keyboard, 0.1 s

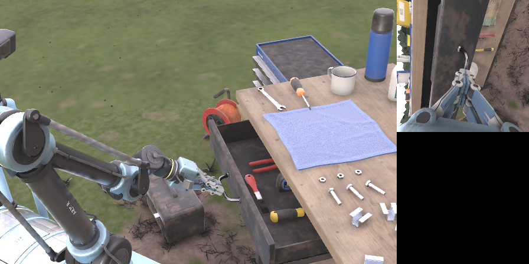R -12 1035 1237, 78 60 20, -58 80 -14, 0. Camera 1849, -4 55 83, 100 7 0

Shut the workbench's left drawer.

> d19 w5 l1
